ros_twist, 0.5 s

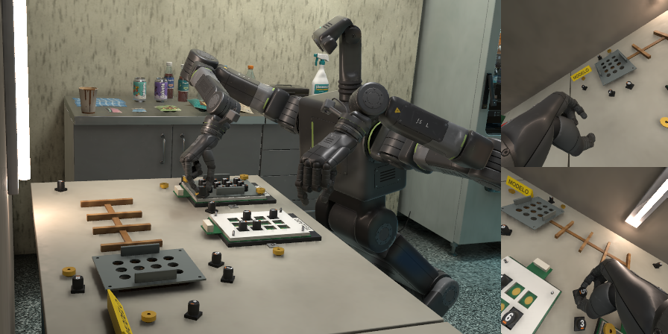R 452 -82 84, -10 26 -96, 98 -13 -14, 7, tips 15 32 124, 15 62 125, 6 45 63, -10 42 56, -22 42 51. L 452 370 187, 0 0 -100, -100 0 0, 18, tips 15 -24 124, 15 -71 125, 6 -43 74, -10 -40 66, -21 -39 60. Base. Camera 1280 1332 568, -55 -80 -25, -83 55 6

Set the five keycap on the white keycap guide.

right_twist: {linear: {x: -0.094, y: 0.241, z: -0.013}, angular: {x: 0.01, y: 0.11, z: 1.31}}
right_gripper: {position: 0.000}
right_thumb: {thumb_x: 0.000, thumb_y: 0.000, thumb_z: 0.000}
right_index: {index_x: 0.000, index_y: 0.000, index_z: 0.000}
right_middle: {middle_x: 0.000, middle_y: 0.000, middle_z: 0.000}
right_ring: {ring_x: 0.000, ring_y: 0.000, ring_z: 0.000}
right_little: {little_x: 0.000, little_y: 0.000, little_z: 0.000}
left_twist: {linear: {x: 0.000, y: 0.001, z: -0.001}, angular: {x: 0.00, y: 0.00, z: 0.00}}
left_gripper: {position: 0.018}
left_thumb: {thumb_x: 0.000, thumb_y: 0.000, thumb_z: 0.000}
left_index: {index_x: 0.000, index_y: 0.000, index_z: 0.000}
left_middle: {middle_x: 0.000, middle_y: 0.000, middle_z: 0.000}
left_ring: {ring_x: 0.000, ring_y: 0.000, ring_z: 0.000}
left_little: {little_x: 0.000, little_y: 0.000, little_z: 0.000}
cmd_vel: {linear: {x: 0.000, y: 0.000}, angular: {z: 0.000}}
